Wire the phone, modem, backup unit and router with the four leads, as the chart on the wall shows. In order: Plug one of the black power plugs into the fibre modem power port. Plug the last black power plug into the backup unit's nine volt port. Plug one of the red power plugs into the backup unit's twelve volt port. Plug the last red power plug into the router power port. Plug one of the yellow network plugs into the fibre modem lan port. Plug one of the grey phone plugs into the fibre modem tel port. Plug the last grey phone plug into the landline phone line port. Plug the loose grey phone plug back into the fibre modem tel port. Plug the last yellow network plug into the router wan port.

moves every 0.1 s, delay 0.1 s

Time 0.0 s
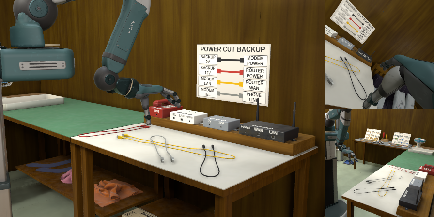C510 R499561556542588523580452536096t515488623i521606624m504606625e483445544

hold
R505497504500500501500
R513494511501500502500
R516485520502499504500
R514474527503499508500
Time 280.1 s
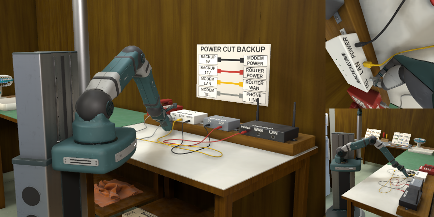C510 R510601723523491597514599506000t514537625i516558627m507545563e470517610

R500500500
hold
R499500500m500500501
hold
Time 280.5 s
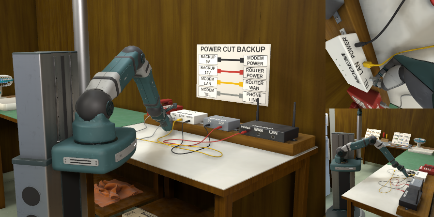C510 R510601723523491597514599506000t514537625i517558627m507545564e470517611

hold
hold
R501501500
hold
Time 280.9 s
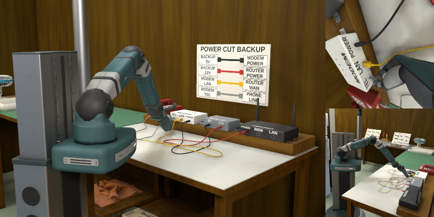C510 R510601723523491597514599506000t514537625i517558627m507545565e470517611

hold
hold
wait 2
R500500501
R500501501
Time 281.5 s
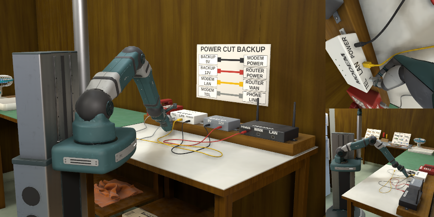C510 R510601723523491597514599506000t514537625i517558627m507545565e470518611

hold
R501501501
hold
hold
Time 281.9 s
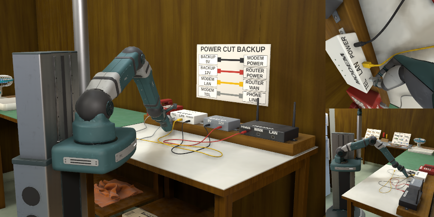C510 R510602724523491597514599506000t514537625i517558627m507545565e470518611

R501500500t502511497i501488496
Rt502512497i501487496m500500499
R501500501t503513496i502486495
R501500501t503515496i503485495
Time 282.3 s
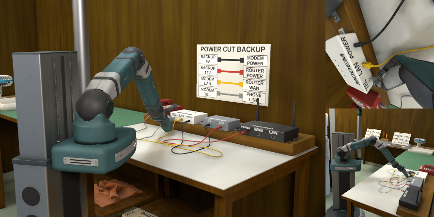C510 R510602724523491597515599506000t513537625i516558627m507545564e470518611

R501500502t503516495i503483494m500500499
R502499502i502483494
Rt503517494
hold
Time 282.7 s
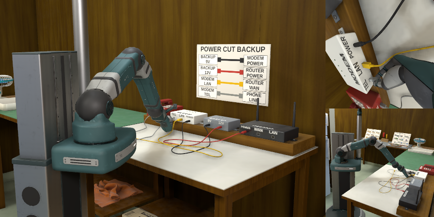C510 R510602724523491597514599506000t512538625i516558627m507545563e470518611

Ri503482494
hold
hold
hold
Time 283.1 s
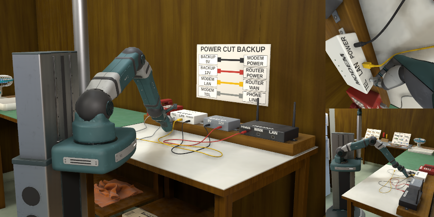C510 R510602724523491597514599506000t512539625i516558627m507545563e470518611

hold
R500499501
R500499500t505521492i505476490
R499499499t505522492i505475490
hold
